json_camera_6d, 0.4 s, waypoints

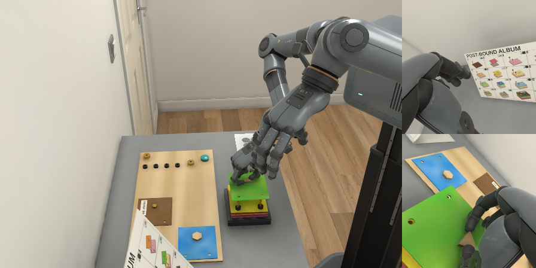R 142 152 1351, 4 82 57, -95 21 -23, 9, tips 17 28 108, 25 62 110, 6 45 63, -13 42 57. L 152 33 800, 3 82 58, 79 -37 49, 96, tips 17 13 122, 29 -106 123, 6 -107 125, -18 -107 121. Base. Camera 1858, -3 -82 -58
{"right": {"position": [0.142, 0.152, 1.351], "rotation": [0.303, 0.530, -0.792, -0.952, 0.207, -0.226], "gripper": 0.009, "thumb": [0.017, 0.028, 0.108], "index": [0.025, 0.062, 0.110], "middle": [0.006, 0.045, 0.063], "ring": [-0.013, 0.042, 0.057]}, "left": {"position": [0.152, 0.033, 0.800], "rotation": [-0.612, -0.442, 0.656, 0.790, -0.370, 0.489], "gripper": 0.096, "thumb": [0.017, 0.013, 0.122], "index": [0.029, -0.106, 0.123], "middle": [0.006, -0.107, 0.125], "ring": [-0.018, -0.107, 0.121]}, "base": [0.000, 0.000, 0.000]}

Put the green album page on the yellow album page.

{"right": {"position": [0.142, 0.158, 1.355], "rotation": [0.303, 0.529, -0.793, -0.952, 0.207, -0.226], "gripper": 0.000, "thumb": [0.018, 0.034, 0.105], "index": [0.024, 0.054, 0.106], "middle": [0.006, 0.044, 0.064], "ring": [-0.013, 0.042, 0.057]}, "left": {"position": [0.152, 0.033, 0.800], "rotation": [-0.612, -0.442, 0.656, 0.790, -0.369, 0.489], "gripper": 0.096, "thumb": [0.017, 0.013, 0.122], "index": [0.029, -0.106, 0.123], "middle": [0.006, -0.107, 0.125], "ring": [-0.018, -0.107, 0.121]}, "base": [0.000, 0.000, 0.000]}
